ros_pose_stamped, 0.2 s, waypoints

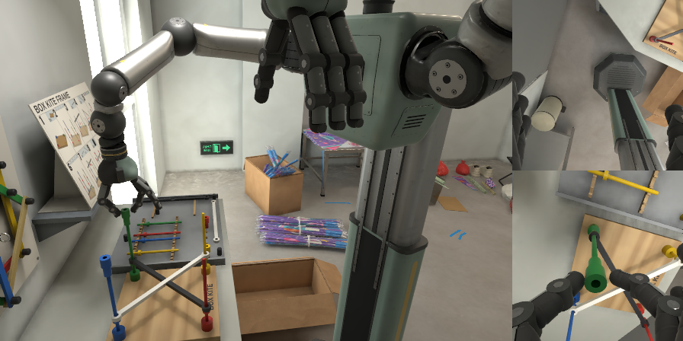R 594 -252 246, -4 0 -100, -100 -2 4, 23, tips 0 -22 145, 23 79 144, 0 19 146, -23 80 145. L 440 259 603, 0 0 -100, 0 -100 0, 126, tips 0 76 145, 23 -74 147, 0 -74 147, -23 -74 147. Base. Camera 658 570 670, -44 -81 -38, -88 47 2
right_pose: {position: {x: 0.5939, y: -0.2524, z: 0.2458}, orientation: {x: 0.714, y: -0.700, z: -0.012, w: 0.014}}
right_gripper: {position: 0.0230}
right_thumb: {thumb_x: 0.0000, thumb_y: -0.0217, thumb_z: 0.1446}
right_index: {index_x: 0.0230, index_y: 0.0790, index_z: 0.1444}
right_middle: {middle_x: 0.0000, middle_y: 0.0190, middle_z: 0.1460}
right_ring: {ring_x: -0.0230, ring_y: 0.0795, ring_z: 0.1446}
left_pose: {position: {x: 0.4405, y: 0.2592, z: 0.6028}, orientation: {x: -1.000, y: 0.000, z: 0.001, w: 0.001}}
left_gripper: {position: 0.1261}
left_thumb: {thumb_x: 0.0000, thumb_y: 0.0757, thumb_z: 0.1449}
left_index: {index_x: 0.0230, index_y: -0.0741, index_z: 0.1465}
left_middle: {middle_x: 0.0000, middle_y: -0.0741, middle_z: 0.1465}
left_ring: {ring_x: -0.0230, ring_y: -0.0741, ring_z: 0.1465}
base: {forward: 0.0000, left: 0.0000, turn_left: 0.000}

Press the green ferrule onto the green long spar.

right_pose: {position: {x: 0.5940, y: -0.2525, z: 0.2611}, orientation: {x: 0.714, y: -0.700, z: -0.012, w: 0.014}}
right_gripper: {position: 0.0319}
right_thumb: {thumb_x: 0.0000, thumb_y: -0.0256, thumb_z: 0.1446}
right_index: {index_x: 0.0230, index_y: 0.0962, index_z: 0.1346}
right_middle: {middle_x: 0.0000, middle_y: 0.0235, middle_z: 0.1460}
right_ring: {ring_x: -0.0230, ring_y: 0.0963, ring_z: 0.1337}
left_pose: {position: {x: 0.4406, y: 0.2594, z: 0.6028}, orientation: {x: -1.000, y: 0.000, z: 0.001, w: 0.001}}
base: {forward: -0.0001, left: 0.0001, turn_left: 0.000}
